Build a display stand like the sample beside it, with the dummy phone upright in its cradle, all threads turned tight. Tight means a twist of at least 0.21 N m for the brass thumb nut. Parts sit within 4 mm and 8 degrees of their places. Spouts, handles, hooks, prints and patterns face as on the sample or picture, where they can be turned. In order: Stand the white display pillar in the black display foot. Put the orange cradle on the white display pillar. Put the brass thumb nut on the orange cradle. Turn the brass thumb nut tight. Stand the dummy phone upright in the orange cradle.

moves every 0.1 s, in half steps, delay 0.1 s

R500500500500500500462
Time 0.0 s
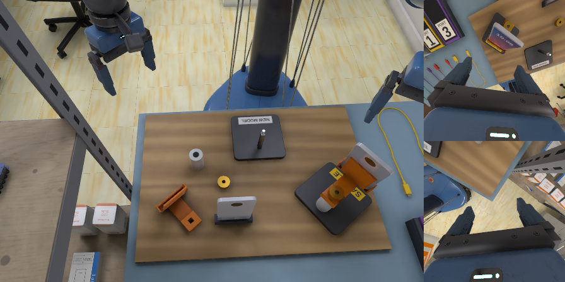C561 R459618358500599490431493428094e490587433 L583607318496599490413502550094e601578397

R504502501498502500500 L506500499
R510506500496504499500 L516498499
R523514502493510497500 L534498496
R537522501487516494500 L553500492
R551530500482520493500 L565500490
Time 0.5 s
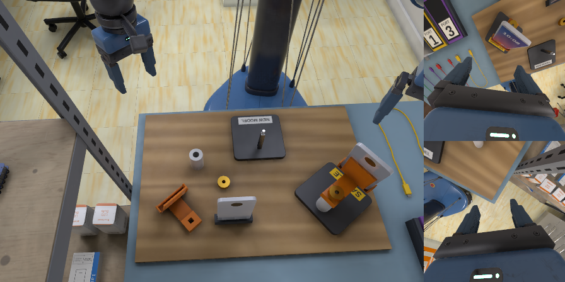C561 R463621358501599486426491433060e491589435 L588607317496599490413502550094e602578397

R561536501480526492500 L570498491
R565538500477528488500 L556498493
R563540500477528488500 L536500495
R563540500479526486500 L518500497
R563540500479526484500 L506498499
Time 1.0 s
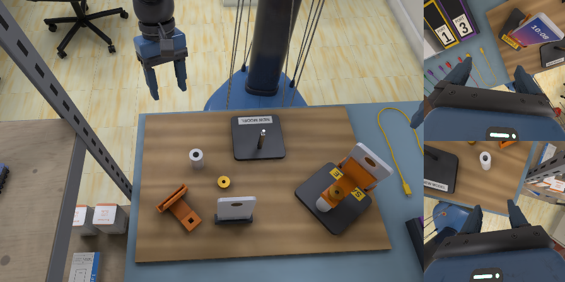C561 R480631358504594466411488455056e499594450 L603607315496599490413501550094e609577396

R563540500477526484500
R565540502479526484500
R560536503481522483500
R551530502483518485500
R539522501488514488500
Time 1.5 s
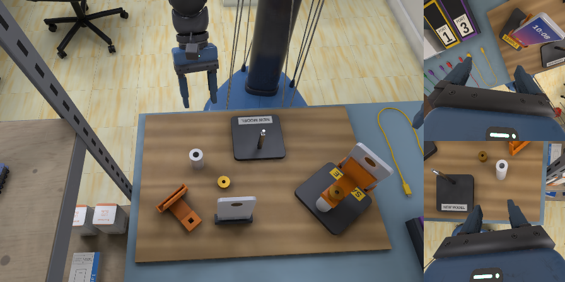C561 R497642358508585447402496479056e505597467 L603607315496599490413502550094e609577395

R524514499492508491500
R512508500495504495500
hold
hold
hold
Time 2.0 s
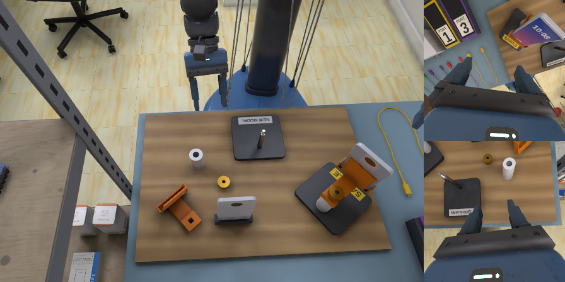C561 R501644358509581442401500485056e506597472 L603607315496599490413502550094e609577395

B502496504
B508486512
B516472524
B523461534
B527454540
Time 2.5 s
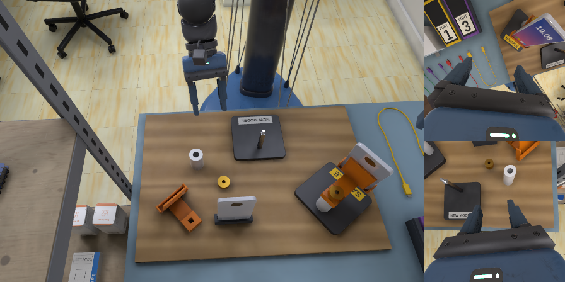C561 R500644353512581442402499480056e500597467 L604607315496599490411501546094e606577395

B528451541
B527454539
B523462534
B516473526
B508486514
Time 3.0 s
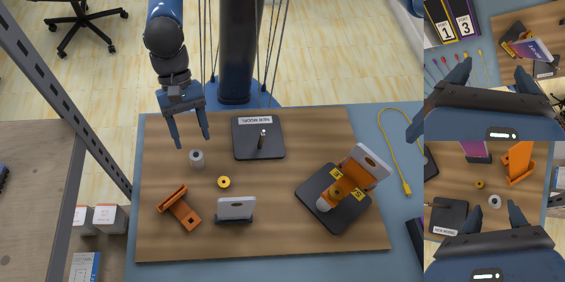C561 R491645333521581445406501466056e476597447 L599607310499599490405502532094e591577391

hold
hold
hold
hold
hold
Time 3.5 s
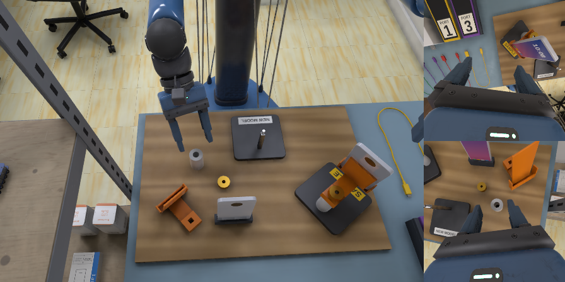C561 R493644332521581445407500464056e473597443 L601607311498599489405501531094e590577390

hold
hold
hold
hold
hold
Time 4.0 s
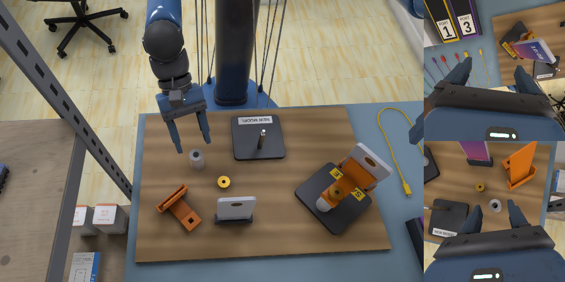C561 R492645331521581445407500464056e473597443 L600607310498599490405502531094e590577390

R500492504
R498488504
R498492504
hold
R500504500
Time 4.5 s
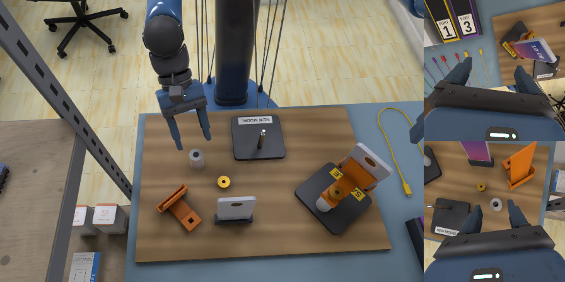C561 R492643332521581445407500464056e473597444 L600607310498599490405502531094e590577390

R502510496
hold
R500502500
hold
hold
hold
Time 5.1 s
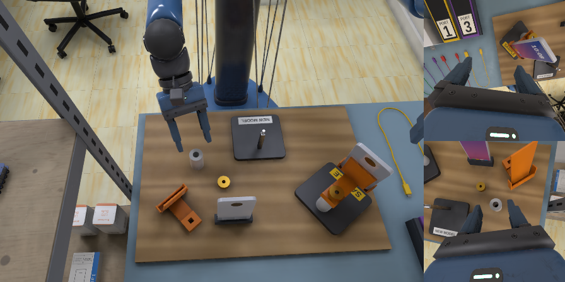C561 R492644332521581445407500464056e473597444 L600607310498599490405502531094e590577390

hold
R502506498
R502516494
R502528490
R504536488
R504536490
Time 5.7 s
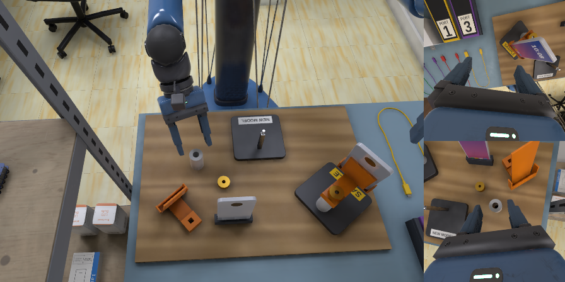C561 R492648331521581445407500464056e473597442 L600607311498599489405502531094e590577390

R504534490
R504526492
R502518494500500500467
R500510498
R500506500
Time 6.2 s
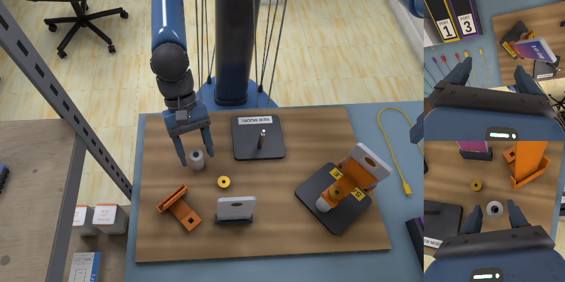C561 R494656328521581445407500464056e474597439 L600607310498599489405502531094e590577390

hold
hold
hold
hold
hold
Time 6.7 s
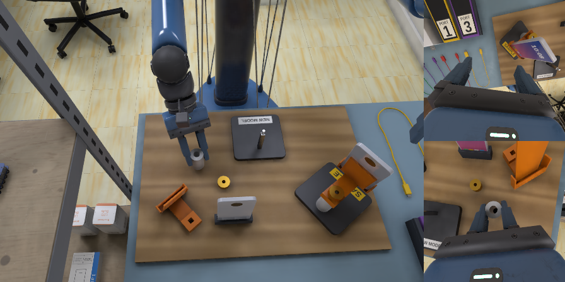C561 R494657328521581445407500464031e474597439 L600607310498599490405502531094e590577390

R500498500
R500498500500500500490
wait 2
R500488500
R502474500
R508458504500496500500
R520448506500492500500
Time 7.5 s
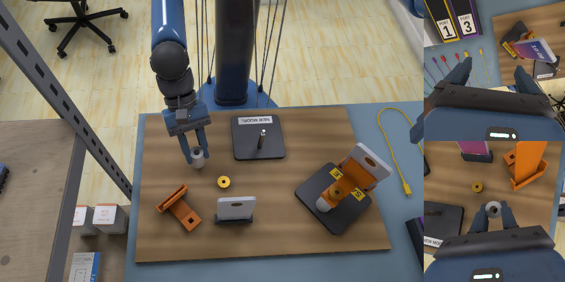C561 R494653328521581445407500464031e474597439 L600607310498599490405502531094e590577390

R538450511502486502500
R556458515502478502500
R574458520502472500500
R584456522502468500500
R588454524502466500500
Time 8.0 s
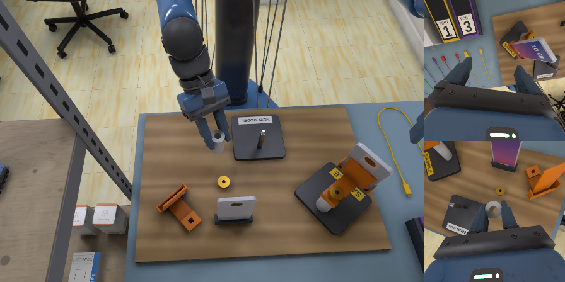C561 R508640332530582451415500447031e474597439 L600607310498599490405502531094e590577390

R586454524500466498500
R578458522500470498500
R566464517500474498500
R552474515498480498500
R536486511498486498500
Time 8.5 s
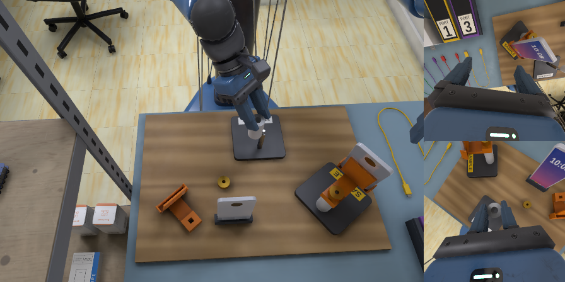C561 R529629338543582461433500426030e476596434 L600607310498599490405502531094e590577390

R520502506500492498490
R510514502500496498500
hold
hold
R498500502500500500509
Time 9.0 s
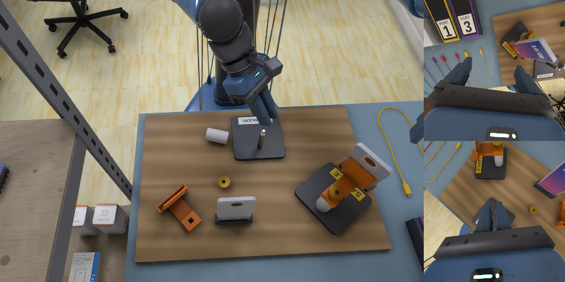C561 R533630339546581463437500422013e477596433 L600607310498599490405502531094e590577390

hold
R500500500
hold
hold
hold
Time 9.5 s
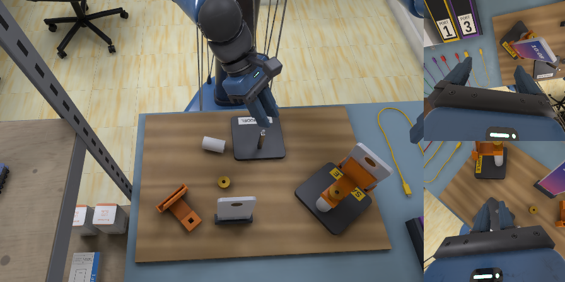C561 R533630339546581463437500422023e476596433 L600607311498599489405502531094e590577390

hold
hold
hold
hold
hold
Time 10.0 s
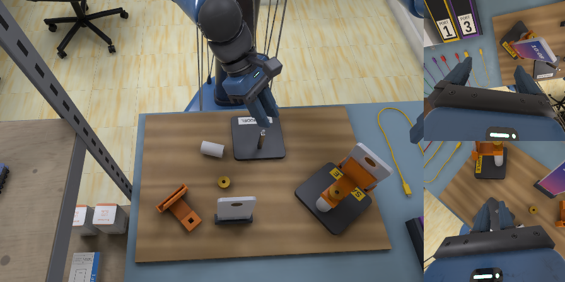C561 R533630339546581463437500422023e476596433 L600607310498599489405502531094e590577390

hold
hold
R492502502500498500533
R484504502500494498500
R468510501500490496500
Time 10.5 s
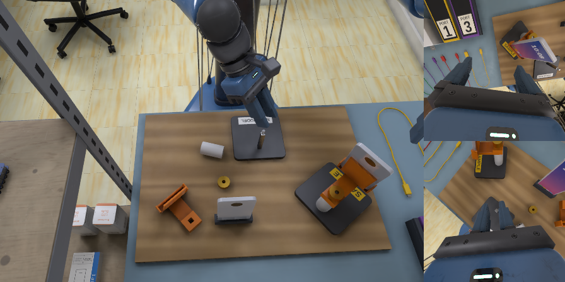C561 R532631339546581464438500421023e476596433 L601607310498599490405502531094e590577390

R452518501498486496500
R436526501498480494500
R424530500498476492500
R414532502496474492500
R412534502494472492500
